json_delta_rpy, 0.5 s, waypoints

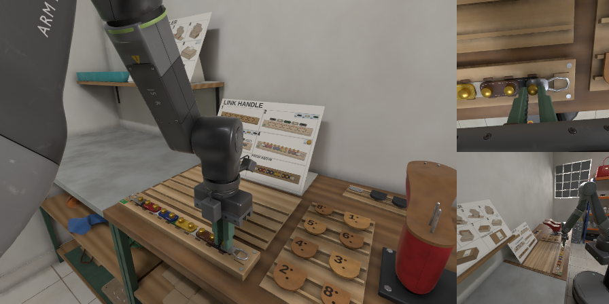R 408 -132 45, 0 0 -100, -45 -89 0, 14. Base. Camera 42 -203 381, 93 15 -35, 15 -99 -1

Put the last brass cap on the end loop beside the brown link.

{"arm": {"position": {"x": -0.1, "y": 0.0, "z": -4.6}, "grip": 0.26}}
